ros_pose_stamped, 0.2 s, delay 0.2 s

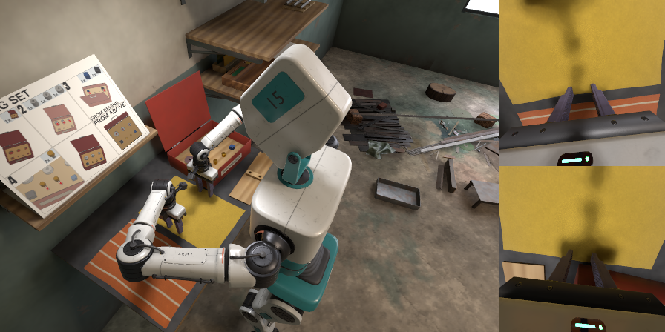R 474 -82 25, 0 0 -100, 100 -3 0, 45. L 479 132 24, -1 1 -100, -100 3 1, 45. Base. Camera -41 510 1039, 30 -60 -74, -88 -47 3
right_pose: {position: {x: 0.4742, y: -0.0821, z: 0.0248}, orientation: {x: -0.717, y: -0.697, z: 0.000, w: 0.000}}
right_gripper: {position: 0.0454}
left_pose: {position: {x: 0.4792, y: 0.1322, z: 0.0235}, orientation: {x: -0.697, y: 0.717, z: 0.005, w: 0.000}}
left_gripper: {position: 0.0446}
base: {forward: 0.0000, left: 0.0000, turn_left: 0.000}

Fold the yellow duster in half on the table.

right_pose: {position: {x: 0.4742, y: -0.0819, z: 0.0119}, orientation: {x: -0.717, y: -0.697, z: -0.001, w: 0.000}}
left_pose: {position: {x: 0.4792, y: 0.1320, z: 0.0107}, orientation: {x: -0.698, y: 0.716, z: 0.004, w: 0.001}}
base: {forward: -0.0001, left: 0.0000, turn_left: 0.000}
